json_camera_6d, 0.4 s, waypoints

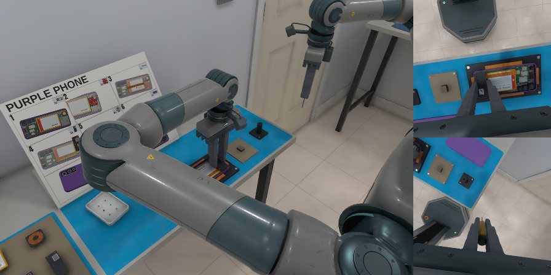R 319 -145 998, 0 75 66, 41 -60 69, 14. L 33 68 934, -1 76 66, -73 45 -52, 25. Base. Camera 1545, 0 -75 -66
{"right": {"position": [0.319, -0.145, 0.998], "rotation": [-0.914, -0.270, 0.303, 0.406, -0.602, 0.688], "gripper": 0.014}, "left": {"position": [0.033, 0.068, 0.934], "rotation": [0.687, 0.479, -0.546, -0.727, 0.447, -0.522], "gripper": 0.025}, "base": [0.000, 0.000, 0.000]}

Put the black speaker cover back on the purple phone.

{"right": {"position": [0.319, -0.145, 0.998], "rotation": [-0.914, -0.270, 0.303, 0.406, -0.601, 0.688], "gripper": 0.000}, "left": {"position": [0.033, 0.068, 0.935], "rotation": [0.687, 0.480, -0.546, -0.727, 0.447, -0.521], "gripper": 0.040}, "base": [0.000, 0.000, 0.000]}
